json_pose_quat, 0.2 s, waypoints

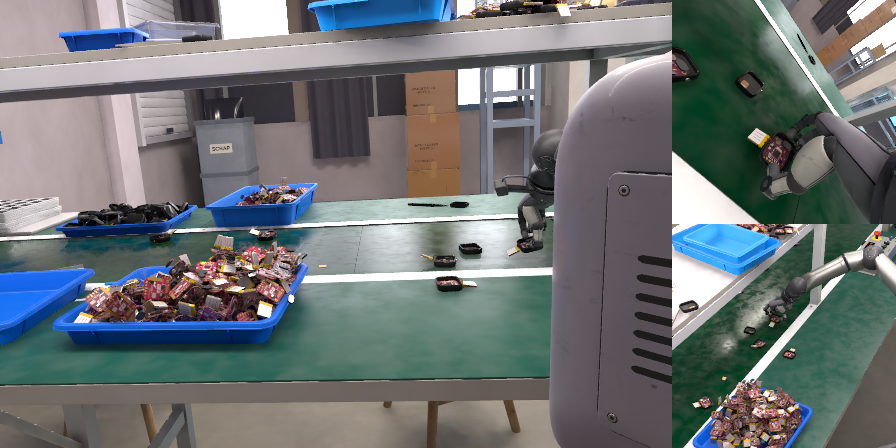R 484 -549 23, -1 1 -100, 71 -71 -1, 26, tips 13 13 91, 13 66 91, 5 38 53, -8 36 47. Camera -17 303 291, 76 -61 -22, -64 -77 -7
{"arm": {"position": [0.484, -0.549, 0.023], "rotation": [0.004, -0.924, -0.384, 0.002], "gripper": 0.026, "thumb": [0.013, 0.013, 0.091], "index": [0.013, 0.066, 0.091], "middle": [0.005, 0.038, 0.053], "ring": [-0.008, 0.036, 0.047]}}

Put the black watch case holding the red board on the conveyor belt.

{"arm": {"position": [0.488, -0.565, 0.007], "rotation": [0.002, -0.920, -0.392, -0.001], "gripper": 0.012, "thumb": [0.013, 0.020, 0.090], "index": [0.014, 0.060, 0.089], "ring": [-0.008, 0.035, 0.047]}}
